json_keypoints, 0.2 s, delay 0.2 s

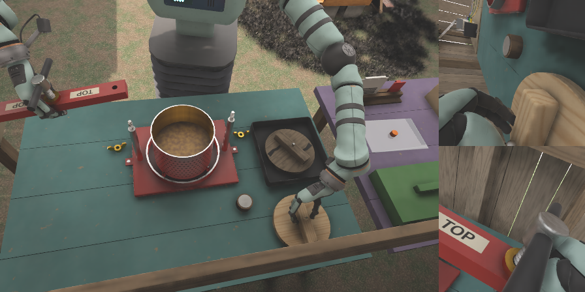R 551 -255 250, -7 41 -91, 99 17 0, 7, tips 13 28 101, 18 52 102, 3 45 103. L 681 358 43, 53 12 -84, -24 97 -2, 36, tips 13 -16 104, 18 -64 105, 3 -65 105. Base. Camera 931 62 775, -52 6 -85, -5 99 10
{"right": {"points": [559.4, -304.3, 359.3, 537.6, -257.7, 250.0, 564.7, -253.1, 250.1], "thumb": [12.7, 28.2, 101.4], "index": [18.1, 52.0, 102.4], "middle": [3.4, 44.6, 103.0]}, "left": {"points": [617.7, 344.4, 143.5, 674.6, 385.7, 42.3, 688.0, 330.9, 43.2], "thumb": [13.1, -15.8, 104.4], "index": [17.8, -64.2, 105.2], "middle": [3.3, -65.5, 104.9]}, "base": [0.0, 0.0, 0.000]}

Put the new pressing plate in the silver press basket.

{"right": {"points": [558.6, -304.8, 363.3, 540.7, -257.7, 254.0, 560.4, -254.3, 254.0], "thumb": [12.6, 54.3, 89.4], "index": [16.7, 29.6, 91.0], "middle": [4.0, 40.6, 102.1]}, "left": {"points": [616.8, 344.8, 134.5, 673.5, 387.7, 33.3, 687.7, 329.8, 34.3], "thumb": [13.1, -13.3, 104.5], "index": [17.9, -65.2, 105.2], "middle": [3.3, -66.1, 105.0]}}
